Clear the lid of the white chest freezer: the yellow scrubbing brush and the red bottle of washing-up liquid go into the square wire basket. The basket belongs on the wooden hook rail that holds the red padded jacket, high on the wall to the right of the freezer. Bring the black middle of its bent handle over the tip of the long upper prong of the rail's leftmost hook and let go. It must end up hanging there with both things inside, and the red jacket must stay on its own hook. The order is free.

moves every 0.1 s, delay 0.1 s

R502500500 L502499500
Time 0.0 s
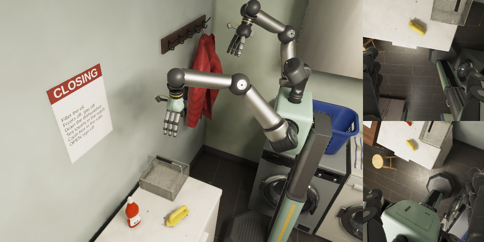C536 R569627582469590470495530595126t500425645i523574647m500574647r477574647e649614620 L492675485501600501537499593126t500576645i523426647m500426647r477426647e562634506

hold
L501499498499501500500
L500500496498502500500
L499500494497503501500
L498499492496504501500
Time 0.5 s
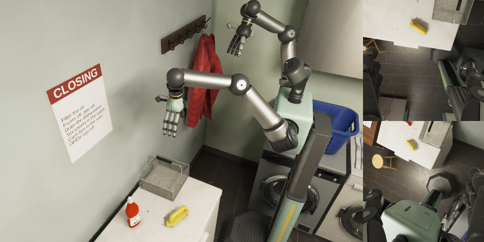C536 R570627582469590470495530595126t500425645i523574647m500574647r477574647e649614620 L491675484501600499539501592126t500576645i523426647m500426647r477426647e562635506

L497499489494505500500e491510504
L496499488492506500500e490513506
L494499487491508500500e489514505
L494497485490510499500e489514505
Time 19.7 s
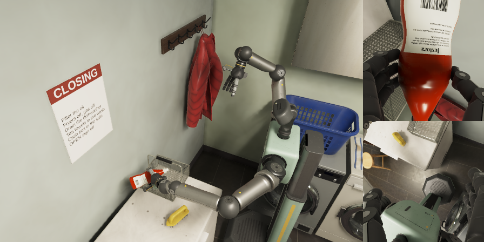C536 R569687581469590470495530595126t500425645i523574647m500574647r477574647e649674620 L451797516455550574471413540072t500547645i523459647m500457646r477462646e552750428

L510498520489509511500
L510498519488509511500e492488513
L509498517489508510500
L508497515491507508500
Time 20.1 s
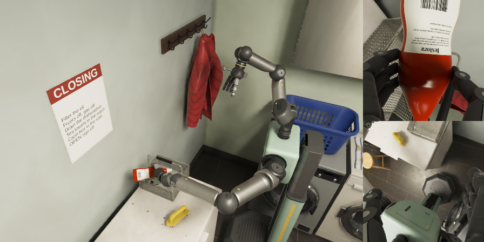C536 R569687581469590470495530595126t500425645i523574647m500574647r477574647e649674620 L455798524457555571491419557072t500547645i523459647m500457646r477462646e550746431

L506498511494506506500
L504497507496504504500
L503499503
L503498502499500501500
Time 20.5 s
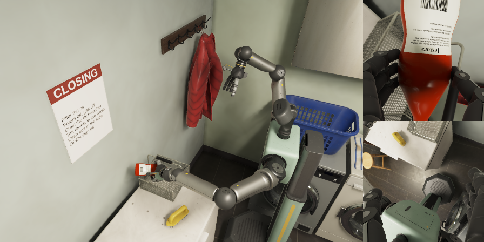C536 R569687581469590470495530595126t500425645i523574647m500574647r477574647e649674620 L457798529458559569503425566072t500547645i523459647m500457646r477462646e549743434

hold
hold
hold
hold
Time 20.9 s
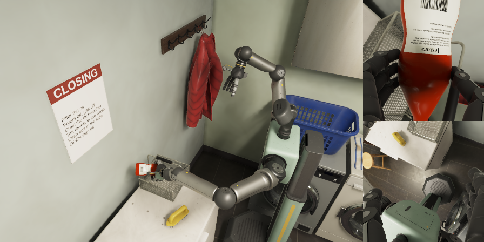C536 R569687581469590470495530595126t500425645i523574647m500574647r477574647e649674620 L457798529458559569503425566072t500547645i523459647m500457646r477462646e549743434

hold
L502497501
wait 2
L505503502
L509510504
L513518505500500501500
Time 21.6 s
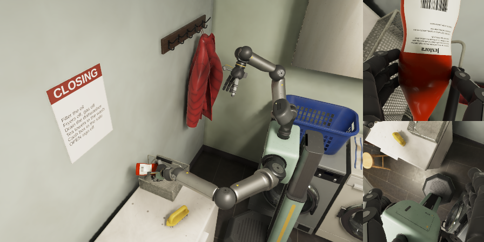C536 R569687581469590470495530595126t500425645i523574647m500574647r477574647e649674620 L458799530458559569503425566072t500547645i523459647m500457646r477462646e549743434

L515521507
L516522510
L516522512
L515520513
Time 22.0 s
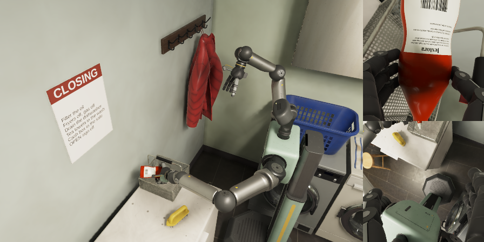C536 R569687581469590470495530595126t500425645i523574647m500574647r477574647e649674620 L464809533457559569503425566072t500547645i523459647m500457646r477462646e549747433

L515519514
L514518514500499500500
L512518514499499499500
L510515514497500498500e490500516
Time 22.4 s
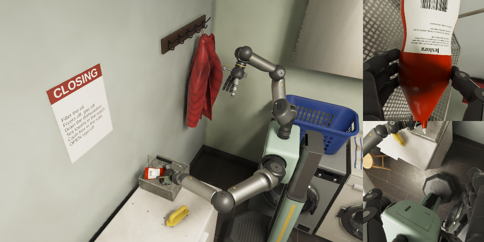C536 R569687581469590470495530595126t500425645i523574647m500574647r477574647e649674620 L469818539457559568502425566072t500547645i523459647m500457646r477462646e547751435

L510514513496500497500
L508511512496499496500
L507511510496498496500
L505509511496499496500
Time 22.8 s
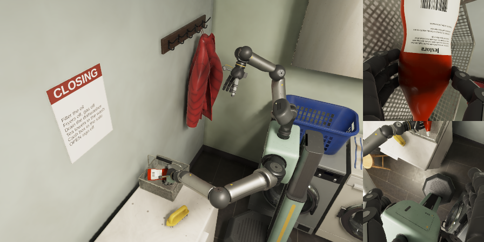C536 R569687581469590470495530595126t500425645i523574647m500574647r477574647e649674620 L472825545460565565497429570072t500547645i523459647m500457646r477462646e544751440

L505509510495499496500
L505507509496499496500
L505505508496499497500
L503502504
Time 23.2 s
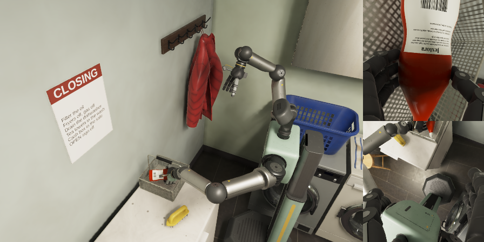C536 R569687581469590470495530595126t500425645i523574647m500574647r477574647e649674620 L474830549464572560492434574072t500547645i523459647m500457646r477462646e541750447

L502499501
L502498499500500500500
hold
hold
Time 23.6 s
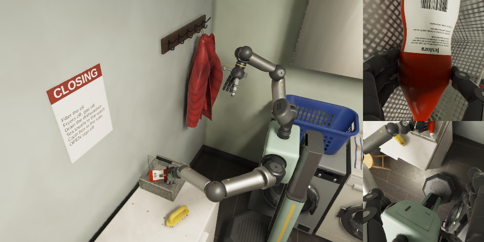C536 R569687581469590470495530595126t500425645i523574647m500574647r477574647e649674620 L474831549464573558491435575072t500547645i523459647m500457646r477462646e540750449

L501499501t500484499i500510499m500509500r500509499
Lt500495500i500503500m500503500r500503500
Lt500501500i500499500m500499500r500499500
hold
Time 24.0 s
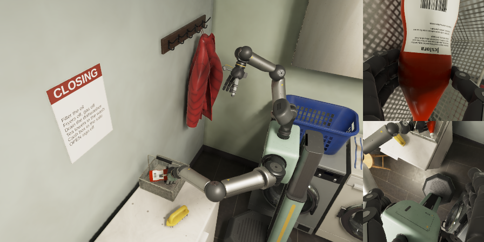C536 R569687581469590470495530595126t500425645i523574647m500574647r477574647e649674620 L474831549465573559491435575074t500548645i523458647m500456647r477461647e540750449

Lt500501500
Lt500501500i500499500m500499500r500499500
Lt500503500i500497500m500498500r500498500
Lt500506500i500492500m500494500r500492500
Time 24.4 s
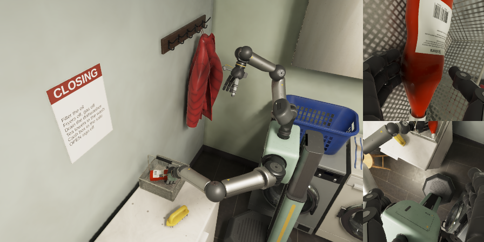C536 R570687581469590470495530595126t500425645i523574647m500574647r477574647e649674620 L474831549464573559491435575076t500549645i523456647m500455647r477459647e540750449

Lt500507500i500491500m500493500r500488500
Lt500505500m500494500r500490500
Lt500501500r500494500
hold
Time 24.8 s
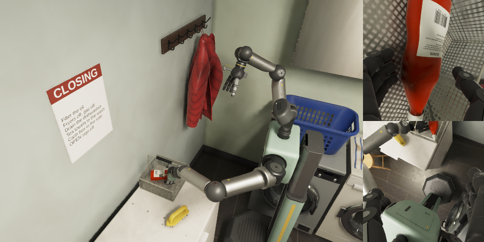C536 R570687581469590470495530595126t500425645i523574647m500574647r477574647e649674620 L474831549464573559491435575089t500555645i523448647m500448647r477450647e540750449

Lr500496500
Lr500495500
hold
Lr500494499
Lr500494499
Lr500493499
L501499499
L500496497502500500500r500493500
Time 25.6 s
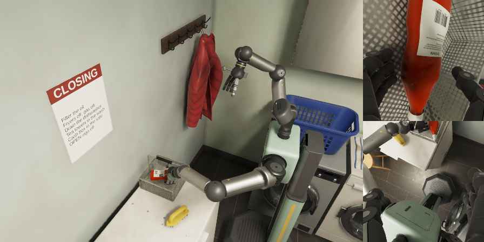C536 R570687581469590470495530595126t500425645i523574647m500574647r477574647e649674620 L474831549464573559491435575089t500554645i523447647m500447647r477449647e540750449

L498492494504501500500r500493500
L496488491505502500500
L494484489505503501500r500501500
L492480486504505501500r500504500
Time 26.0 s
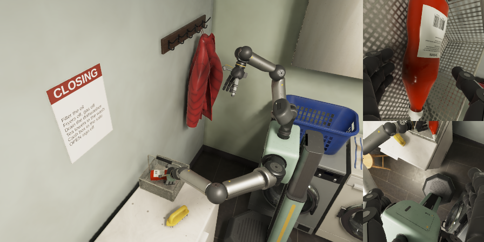C536 R569687581469590470495530595126t500425645i523574647m500574647r477574647e649674620 L473828547465570562492432572089t500554645i523447647m500447647r477443647e541750445

L491476482504506500500
L491474480503506500500r500503500
L490472478502506500500
L487469476501505500500
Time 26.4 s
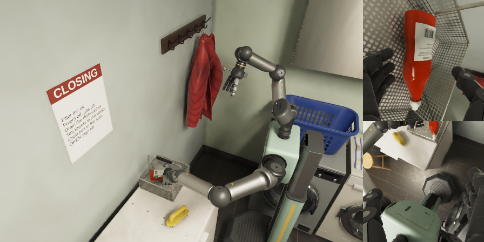C536 R570687581469590470495530595126t500425645i523574647m500574647r477574647e649674620 L469819540470566569498428569089t500554645i523447647m500447647r477446646e544749440

L485465473501504500500
L484463471
L485463469499500500500e504484498
L491465465497496499500e507481495
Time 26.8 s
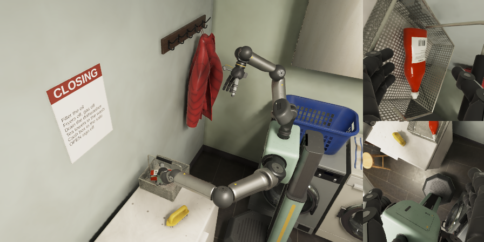C536 R569687581469590470495530595126t500425645i523574647m500574647r477574647e649674620 L463805528474565571502427568089t500554645i523447647m500447647r477447646e547744437

L500469462494493498500e512481489
L513482464491490496500e515486484
L523494468489487495500e517489482
L529502472488486495500e516494483
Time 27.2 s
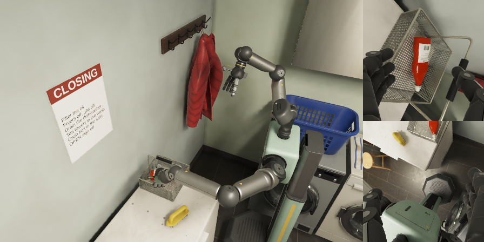C536 R569687581469590470495530595126t500425645i523574647m500574647r477574647e649674620 L462793512470571563493432573089t500554645i523447647m500447647r477447646e552737431

L532506474488486495500e514498485
L532507476488486495500e512497488
L531507477487487495500
L532507477487487495500
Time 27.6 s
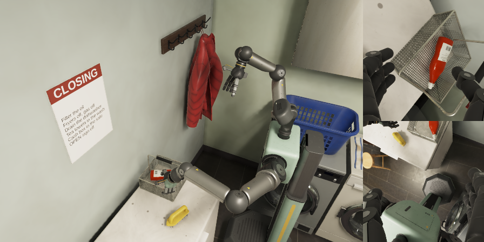C536 R570687581469590470495530595126t500425645i523574647m500574647r477574647e649674620 L474796500464583543472446580089t500554645i523447647m500447647r477447646e560735423

L531507477488487495500
L531506477488486495500
L531507476488486495500
L529510477488487495500
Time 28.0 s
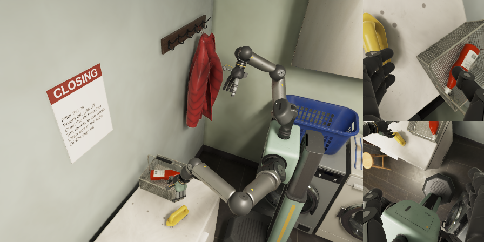C536 R570687581469590470495530595126t500425645i523574647m500574647r477574647e649674620 L487799489464591520453463580089t500554645i523447647m500447647r477447646e563734420

L526515478488487495500
L516523483491490496500e495498505
L507529489494494498500e494501505
L500525494497497499500
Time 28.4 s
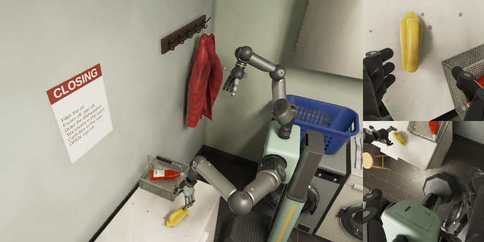C536 R570687581469590470495530595126t500425645i523574647m500574647r477574647e649674620 L497807479468595500436479574089t500554645i523447647m500447647r477447646e562734421

L498517498
L499508500
hold
hold
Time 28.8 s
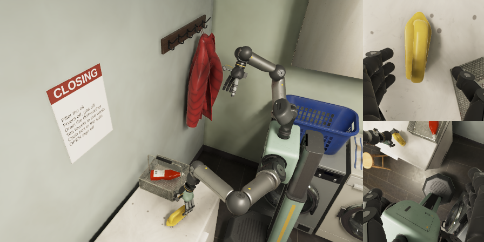C536 R569687581469590470495530595126t500425645i523574647m500574647r477574647e649674620 L496815477469595497434481573089t500554645i523447647m500447647r477447646e561735422

hold
L502505501500501500500t500499500i500501500m500502500r500502500
L503511502t500496500i500505500m500505500r500506500
L504518503500501500500t500492500i500508500m500509500r500509500
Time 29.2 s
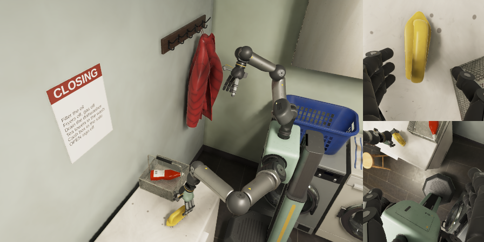C536 R570687581469590470495530595126t500425645i523574647m500574647r477574647e649674620 L496816477469595497435481573089t500554645i523447647m500448647r477447646e561736422

L503522503t500489500i500510500m500511500r500511500
L500523501500501500500i500511500m500511500r500511500
L498521500t500493500i500512500m500511500r500511500
L497516500t500495500i500505500m500505500r500505500
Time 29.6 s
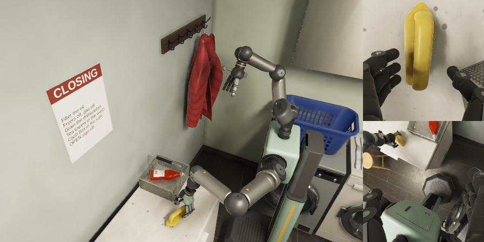C536 R569687581469590470495530595126t500425645i523574647m500574647r477574647e649674620 L497825478469595497435482574069t500545645i523457647m500458647r477458646e559739422

L497512500t500494500i500505500m500505500r500505500e496508502
L499506501t500496500i500504500
Lt500495500m500503500r500503500
Lt500495500r500499501
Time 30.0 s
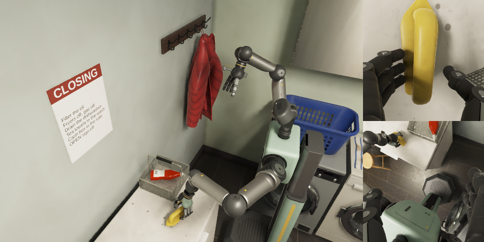C536 R570687581469590470495530595126t500425645i523574647m500574647r477574647e649674620 L495831478470595497436482574057t500540645i523465647m500465647r477465646e558741423

Lt500497500r500501501
Lt500496499i500502499m500502499r500502500
hold
L501500500500500501500
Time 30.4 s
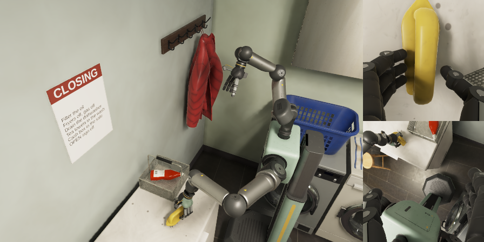C536 R570687581469590470495530595126t500425645i523574647m500574647r477574647e649674620 L495831478470595497436482574050t500535645i523468646m500467646r477467646e558741423

L501500500t500496500i500503500m500504500r500503501
Lt500496500i500503500r500503501
Li500503500r500503501
Lt500496500i500503500m500503500r500503500
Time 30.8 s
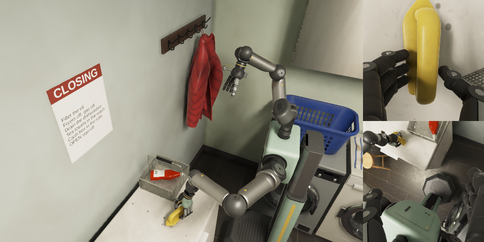C536 R570687581469590470495530595126t500425645i523574647m500574647r477574647e649674620 L495831478469595497436482574043t500532644i523471646m500471646r477470646e558741423

Li500503500m500503500r500503500
Lt500497499i500503500m500503500r500503500
Lt500497499i500503500m500503500r500503500
Lt500497499i500503500m500503500
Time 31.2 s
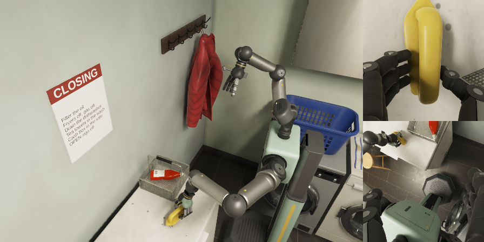C536 R569687581469590470495530595126t500425645i523574647m500574647r477574647e649674620 L495831478469595497436481574036t500528644i523474646m500474646r477474646e558742423

Lt500497500r500502500
Li500502500m500502500r500502500
Lt500498500i500502500m500502500
Lt500498500i500502500m500502500r500502500
